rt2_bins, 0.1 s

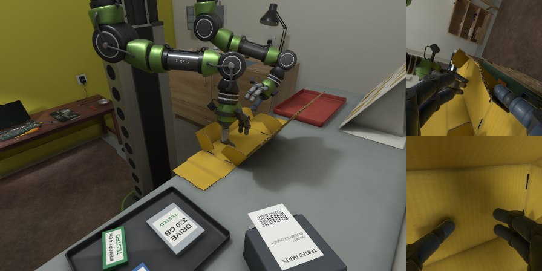R 429 -10 33, 5 39 -92, -4 92 39, 49, tips 0 -34 146, 12 32 146, -12 32 146. L 358 160 70, -8 -96 -28, -25 29 -92, 51, tips 0 35 146, 12 -33 147, -12 -33 147. Base. Camera 794 -556 435, -59 62 -52, 74 68 -3

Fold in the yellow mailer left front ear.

0 128 128 128 128 128 128 124 128 128 127 128 128 128 128 128 128 131 117 130 133 122 123 153 128 128 128 128 128 128 128 128 128 128 128 128
